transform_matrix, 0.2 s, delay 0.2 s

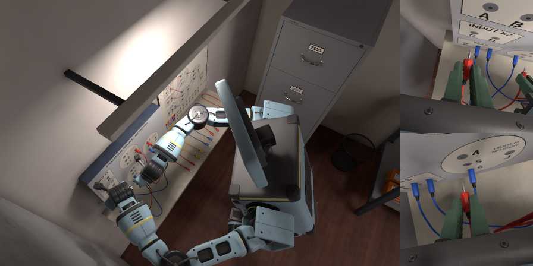R 622 73 174, 47 -10 -88, -37 -93 -9, 11. L 671 212 269, 42 -16 -89, -36 -93 0, 11. Base. Camera 253 495 1346, 10 -53 -84, -98 -20 1
right matrix: 0.804 -0.368 0.468 0.622 -0.368 -0.925 -0.096 0.073 0.468 -0.095 -0.879 0.174; gripper: 0.011
left matrix: 0.835 -0.358 0.419 0.671 -0.320 -0.934 -0.161 0.212 0.449 0.000 -0.894 0.269; gripper: 0.011
base: 0.000 0.000 0.000

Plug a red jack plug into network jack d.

right matrix: 0.798 -0.367 0.478 0.632 -0.365 -0.925 -0.102 0.062 0.480 -0.093 -0.872 0.171; gripper: 0.000
left matrix: 0.835 -0.358 0.418 0.671 -0.320 -0.934 -0.161 0.212 0.448 0.000 -0.894 0.269; gripper: 0.000
